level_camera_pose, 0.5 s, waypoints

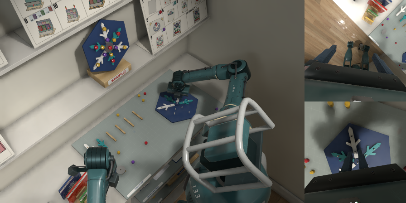R 131 1308 1107, 5 97 26, 97 1 -24, 18. L -155 966 423, 0 100 0, 27 0 96, 110. Base. Camera 1354, -1 77 64, 100 1 0
R533827527505597526597501476018 L461741356500600500527500596110 B500500500

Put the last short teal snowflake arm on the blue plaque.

R494823496494597526598501519029
